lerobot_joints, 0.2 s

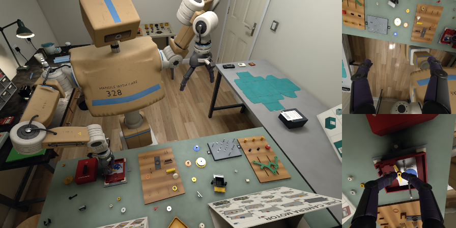R joints 86 22 -117 116 -67 -19 31, 291 -196 54, 5 -3 -100, -88 47 -6, 7, tips 0 -12 146, 0 12 146. L joints 165 28 -129 106 -84 61 -123, 298 282 478, 0 0 -100, 0 -100 0, 126, tips 0 75 146, 0 -74 147. Torso joints 587. Base. Camera 794 -52 888, -65 27 -71, 39 92 -1
{"right_j1.pos": 85.5, "right_j2.pos": 22.0, "right_j3.pos": -117.2, "right_j4.pos": 116.4, "right_j5.pos": -67.4, "right_j6.pos": -19.3, "right_j7.pos": 30.7, "right_grip.pos": 6, "right_thumb_x.pos": 0.0, "right_thumb_y.pos": -11.8, "right_thumb_z.pos": 146.2, "right_index_x.pos": 0.0, "right_index_y.pos": 12.1, "right_index_z.pos": 146.5, "left_j1.pos": 165.2, "left_j2.pos": 28.0, "left_j3.pos": -128.8, "left_j4.pos": 105.7, "left_j5.pos": -84.1, "left_j6.pos": 60.6, "left_j7.pos": -122.6, "left_grip.pos": 100, "left_thumb_x.pos": 0.0, "left_thumb_y.pos": 74.6, "left_thumb_z.pos": 146.0, "left_index_x.pos": 0.0, "left_index_y.pos": -74.1, "left_index_z.pos": 146.5, "t1.pos": 587.2, "forward.pos": 0.0, "left.pos": 0.0, "turn_left.pos": 0.0}

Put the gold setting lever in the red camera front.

{"right_j1.pos": 84.6, "right_j2.pos": 21.7, "right_j3.pos": -117.5, "right_j4.pos": 114.7, "right_j5.pos": -67.0, "right_j6.pos": -19.2, "right_j7.pos": 29.5, "right_grip.pos": 0, "right_thumb_x.pos": 0.0, "right_thumb_y.pos": -8.4, "right_thumb_z.pos": 144.3, "right_index_x.pos": 0.0, "right_index_y.pos": 6.6, "right_index_z.pos": 144.1, "left_j1.pos": 165.2, "left_j2.pos": 28.0, "left_j3.pos": -128.8, "left_j4.pos": 105.7, "left_j5.pos": -84.1, "left_j6.pos": 60.6, "left_j7.pos": -122.6, "left_grip.pos": 100, "left_thumb_x.pos": 0.0, "left_thumb_y.pos": 74.6, "left_thumb_z.pos": 146.0, "left_index_x.pos": 0.0, "left_index_y.pos": -74.1, "left_index_z.pos": 146.5, "t1.pos": 587.2, "forward.pos": 0.0, "left.pos": -0.2, "turn_left.pos": 0.0}
